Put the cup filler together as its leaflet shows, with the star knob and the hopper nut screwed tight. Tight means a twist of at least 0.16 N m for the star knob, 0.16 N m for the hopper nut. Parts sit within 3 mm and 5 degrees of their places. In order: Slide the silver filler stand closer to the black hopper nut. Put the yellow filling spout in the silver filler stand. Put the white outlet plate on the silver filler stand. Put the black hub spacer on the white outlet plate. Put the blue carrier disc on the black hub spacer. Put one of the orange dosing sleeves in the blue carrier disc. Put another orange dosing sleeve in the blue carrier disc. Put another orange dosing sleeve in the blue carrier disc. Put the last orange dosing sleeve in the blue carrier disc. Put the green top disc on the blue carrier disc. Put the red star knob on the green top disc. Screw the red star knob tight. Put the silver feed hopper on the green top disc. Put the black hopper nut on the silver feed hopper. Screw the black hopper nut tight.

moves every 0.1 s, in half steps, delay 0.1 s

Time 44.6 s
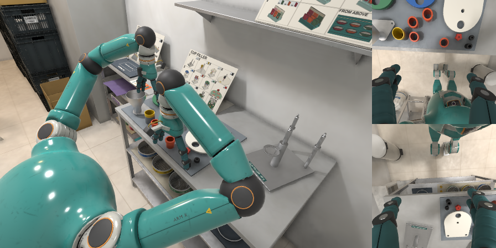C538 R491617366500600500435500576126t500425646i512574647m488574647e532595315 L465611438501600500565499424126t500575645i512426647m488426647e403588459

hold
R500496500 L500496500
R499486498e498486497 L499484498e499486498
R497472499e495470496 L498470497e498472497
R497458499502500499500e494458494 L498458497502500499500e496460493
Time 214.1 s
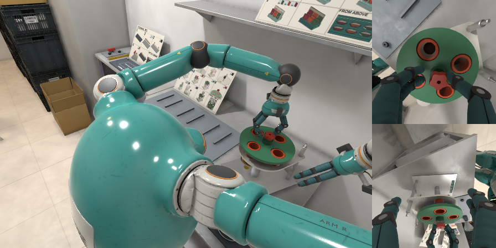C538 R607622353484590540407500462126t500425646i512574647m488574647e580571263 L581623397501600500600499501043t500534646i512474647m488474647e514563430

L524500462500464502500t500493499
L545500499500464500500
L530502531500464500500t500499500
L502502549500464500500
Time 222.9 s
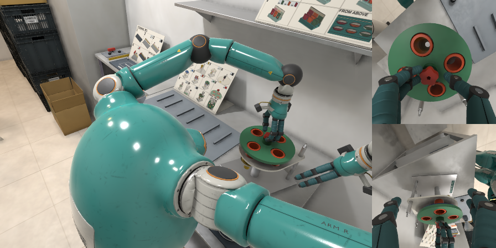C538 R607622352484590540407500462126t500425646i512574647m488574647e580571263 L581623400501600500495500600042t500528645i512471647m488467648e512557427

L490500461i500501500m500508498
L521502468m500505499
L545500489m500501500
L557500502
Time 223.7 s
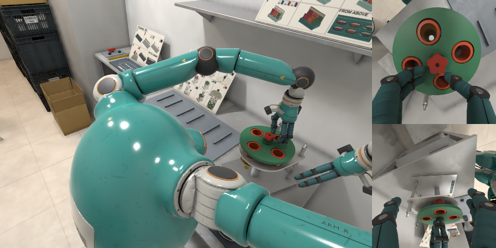C538 R607622352484590540407500462126t500425646i512574647m488574647e580571263 L589623399500600500495500600037t500528645i512473647m488473646e517563419

L454500515
L442500504t500501500
L444500496i500509499
L464502478
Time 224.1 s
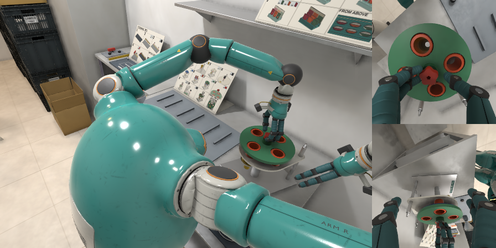C538 R607622352484590540407500462126t500425646i512574647m488574647e580571263 L579623400500600500495500600041t500528645i512472647m488467647e511555429

L490500461i500502499m500508499
L523500468i500499500
L547500490m500501500
L555502502
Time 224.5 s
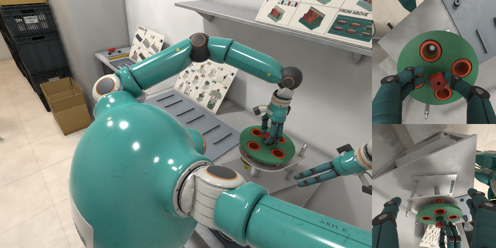C538 R606622352484590540407500462126t500425646i512574647m488574647e580571263 L582623396500600500495500600042t500533646i512474646m488474646e514557423

L555502502t500495500
L533502519t500494499
L506500538t500496500
L476500534t500499500
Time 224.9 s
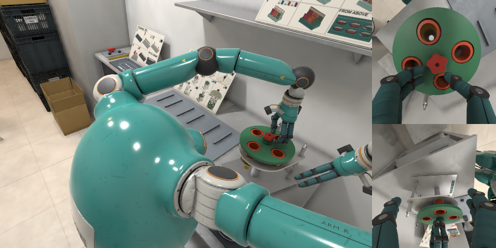C538 R607622352484590540407500462126t500425646i512574647m488574647e580571263 L590623398500600500495500600038t500528645i512473647m488474646e518563417

L454500513
L442500502t500501500i500506499
L449500499i500509499
L485502495i500505499
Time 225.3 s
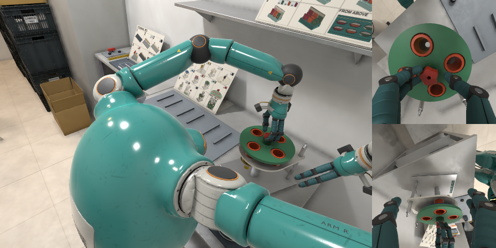C538 R607622352484590540407500462126t500425646i512574647m488574647e580571263 L581623400501600500495500600042t500528646i512471647m488467647e512557427

L525502487i500501500m500508499
L531502488m500508499
Li500499500m500507499
Lm500501500
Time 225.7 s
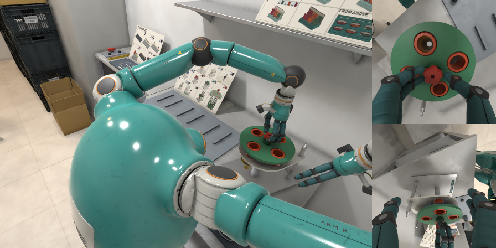C538 R607622352484590540407500462126t500425646i512574647m488574647e580571263 L584623398500600500495500600037t500528646i512474647m488474646e514558424

Lm500499500
Lm500498500
L500500498
hold
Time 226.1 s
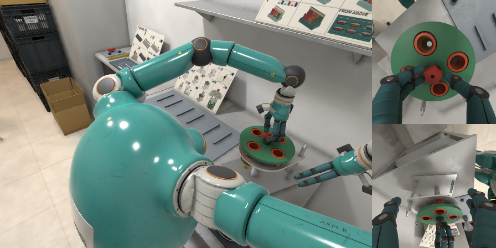C538 R606622353484590540407500462126t500425646i512574647m488574647e580571263 L583623398500600500495500600038t500528646i512473646m488474646e514558424

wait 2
Lt500492500i500508500m500508500
Lt500488500i500512500m500512500
Lt500491500i500508500m500508500
Lt500498498i500502499m500501499
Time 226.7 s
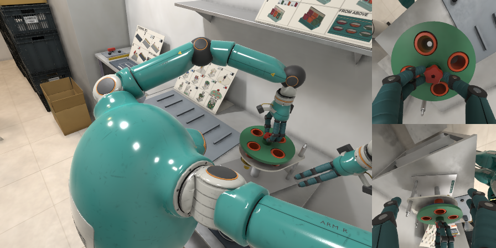C538 R606622352484590540407500462126t500425646i512574647m488574647e580571263 L583623398500600500495500600030t500524646i512477647m488477647e514558424

Lt500492496i500505497m500504497
Lt500487494i500509496m500508496
hold
Lt500486496i500511497m500510498
